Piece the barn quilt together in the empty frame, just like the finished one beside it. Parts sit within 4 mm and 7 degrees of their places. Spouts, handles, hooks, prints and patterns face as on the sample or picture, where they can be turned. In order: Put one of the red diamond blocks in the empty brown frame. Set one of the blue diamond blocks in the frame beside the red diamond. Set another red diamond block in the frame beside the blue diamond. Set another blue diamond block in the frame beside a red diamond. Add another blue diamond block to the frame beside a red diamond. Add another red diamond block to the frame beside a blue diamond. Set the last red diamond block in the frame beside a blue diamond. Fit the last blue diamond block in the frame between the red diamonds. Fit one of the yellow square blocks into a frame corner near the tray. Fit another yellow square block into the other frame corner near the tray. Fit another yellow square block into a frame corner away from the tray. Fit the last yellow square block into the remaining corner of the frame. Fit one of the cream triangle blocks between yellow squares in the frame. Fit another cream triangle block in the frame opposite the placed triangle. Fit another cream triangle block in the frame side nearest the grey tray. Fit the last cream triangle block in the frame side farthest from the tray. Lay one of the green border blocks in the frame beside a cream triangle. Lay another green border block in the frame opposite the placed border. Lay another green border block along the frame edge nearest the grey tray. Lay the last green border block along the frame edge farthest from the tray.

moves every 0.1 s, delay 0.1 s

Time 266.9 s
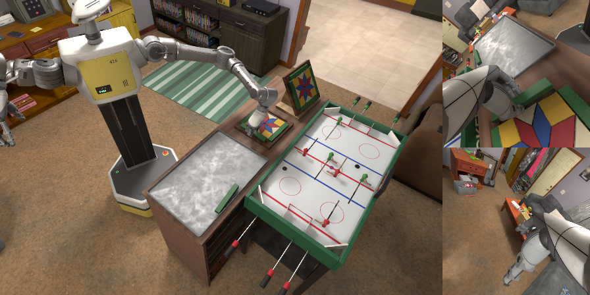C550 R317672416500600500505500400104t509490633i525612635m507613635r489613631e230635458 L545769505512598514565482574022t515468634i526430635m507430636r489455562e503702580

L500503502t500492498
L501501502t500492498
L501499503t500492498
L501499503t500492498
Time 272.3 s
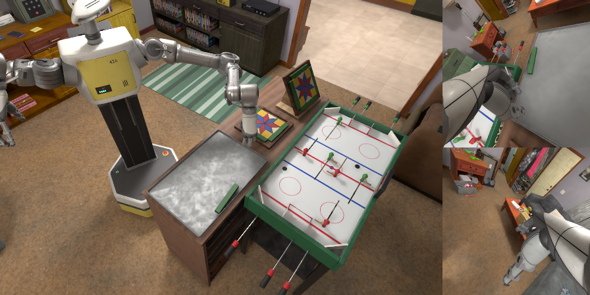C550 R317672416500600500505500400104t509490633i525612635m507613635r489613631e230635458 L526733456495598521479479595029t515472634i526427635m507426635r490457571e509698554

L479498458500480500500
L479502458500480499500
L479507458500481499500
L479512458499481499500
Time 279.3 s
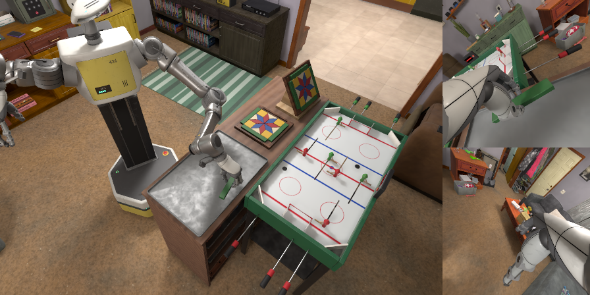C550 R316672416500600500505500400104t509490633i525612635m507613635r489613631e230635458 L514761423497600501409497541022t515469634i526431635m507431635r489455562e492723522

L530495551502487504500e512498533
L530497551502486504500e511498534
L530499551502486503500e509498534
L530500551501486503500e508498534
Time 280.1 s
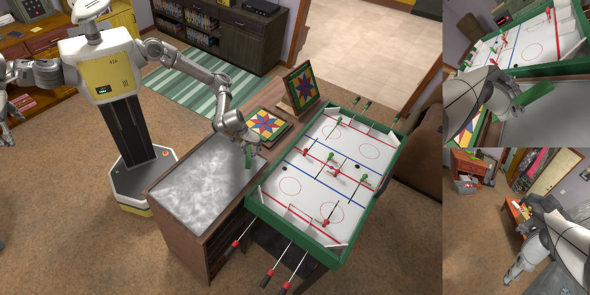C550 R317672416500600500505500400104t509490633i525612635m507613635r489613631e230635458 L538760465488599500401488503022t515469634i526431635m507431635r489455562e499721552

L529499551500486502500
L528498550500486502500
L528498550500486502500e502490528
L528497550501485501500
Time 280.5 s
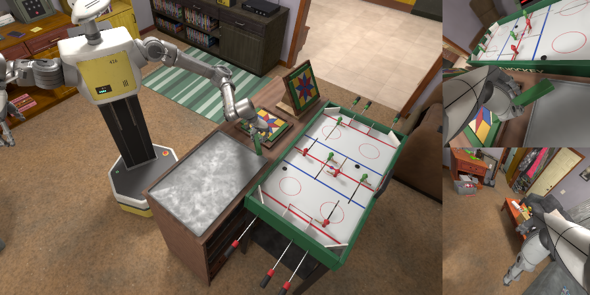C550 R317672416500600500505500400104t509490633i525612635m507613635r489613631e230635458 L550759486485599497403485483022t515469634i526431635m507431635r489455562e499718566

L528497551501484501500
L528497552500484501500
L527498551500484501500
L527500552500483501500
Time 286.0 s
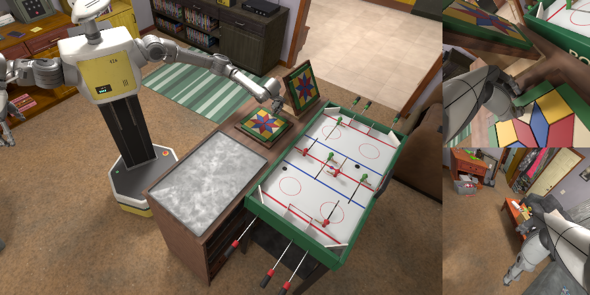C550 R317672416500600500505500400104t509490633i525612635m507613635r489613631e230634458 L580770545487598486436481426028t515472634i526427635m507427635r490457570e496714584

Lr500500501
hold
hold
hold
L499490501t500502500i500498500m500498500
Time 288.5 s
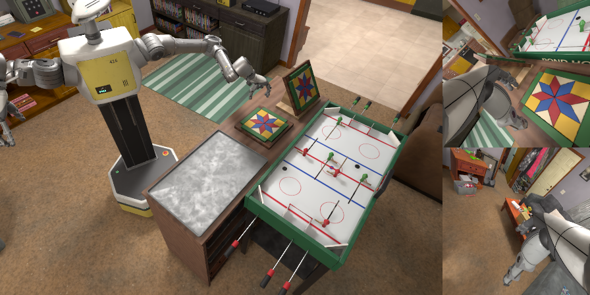C550 R317672416500600500505500400104t509490633i525612635m507613635r489613631e231635458 L552738543500600500405500467079t511497634i526401635m507402635r490457571e485702613

hold
hold
hold
hold
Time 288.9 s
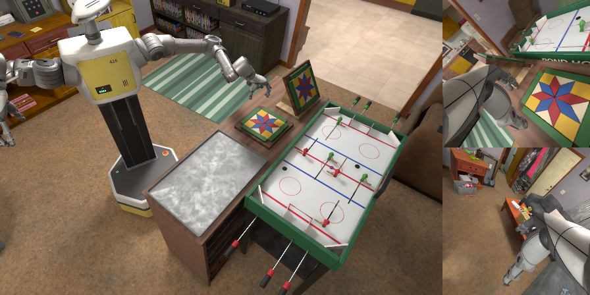C550 R317672416500600500505500400104t509490633i525612635m507613635r489613631e231635458 L552738543500600500405500467079t511497634i526401635m507402635r490457571e485702613

done
